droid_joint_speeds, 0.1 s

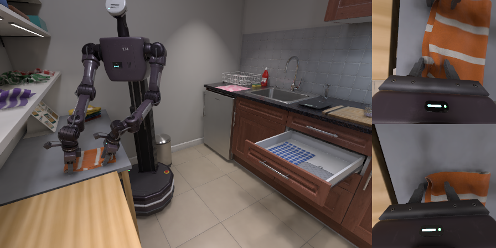R joints 39 -4 -25 36 9 -80 69, 601 -158 800, -2 -27 -96, -83 -54 17, 53. L joints 17 -7 -7 62 -47 -58 -2, 520 -21 801, 13 -48 -87, -83 -54 17, 52. Torso joints 839. Base. Camera 1308 506 1356, -92 -8 -39, -8 100 -2

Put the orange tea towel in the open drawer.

[-0.10, 0.05, -0.01, 0.17, 0.02, -0.06, -0.02, 0.52, -0.13, -0.01, -0.07, 0.16, 0.02, -0.03, 0.05, 0.53, 0.000, 0.000, 0.000, 0.00]
